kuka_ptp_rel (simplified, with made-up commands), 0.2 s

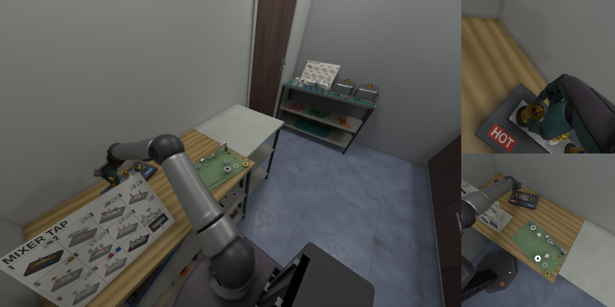R joints 12 64 28 55 -3 32 -30, 774 87 94, -2 8 -100, 89 46 2, 17, tips 15 25 124, 16 69 125, 6 45 63, -10 42 56, -22 42 51. Torso joints 685. Base. Camera -4 90 756, 46 -56 -68, -77 -64 0

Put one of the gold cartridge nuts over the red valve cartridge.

PTP_REL {A1 -0.04, A2 0.08, A3 -0.03, A4 0.14, A5 -0.01, A6 -0.22, A7 0.01}
GRIP(1.8)
